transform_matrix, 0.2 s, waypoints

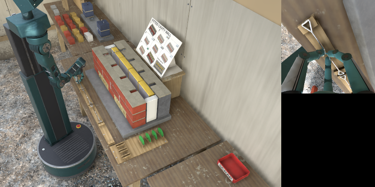R -71 293 784, 0 0 -100, 98 21 0, 10, tips 0 -17 152, 6 4 151, -14 8 153. Base. Camera 1514 -551 2245, -51 52 -68, 71 70 0
matrix: -0.207 0.978 -0.001 -0.071 0.978 0.207 0.000 0.293 0.000 -0.001 -1.000 0.784; gripper: 0.010; thumb: 0.000 -0.017 0.152; index: 0.006 0.004 0.151; middle: -0.014 0.008 0.153
base: 0.000 0.000 0.000

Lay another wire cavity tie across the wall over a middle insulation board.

matrix: -0.207 0.978 -0.001 -0.071 0.978 0.207 0.000 0.293 0.001 -0.001 -1.000 0.802; gripper: 0.008; thumb: 0.000 -0.013 0.151; index: -0.011 -0.007 0.139; middle: -0.010 0.006 0.150
